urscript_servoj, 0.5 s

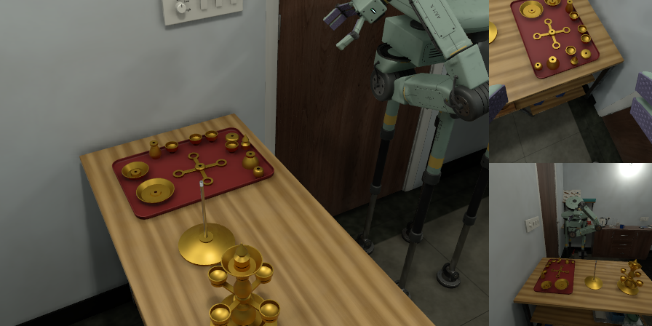R joints -92 105 17 120 55 99 -41, 489 61 388, 66 -22 -71, -25 -97 7, 120. Torso joints 535. Base. Camera 1104 1181 915, -24 -76 -60, -95 32 -2
servoj([-1.5978, 1.8263, 0.2887, 2.1014, 0.9589, 1.7196, -0.7158])
rq_move(0)
set_torso([0.535])
set_base([0.000, 0.000, 0.0000])

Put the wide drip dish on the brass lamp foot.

servoj([-1.6827, 1.8929, 0.2451, 2.1261, 1.1712, 1.7933, -0.8561])
set_base([0.000, 0.000, -0.0001])
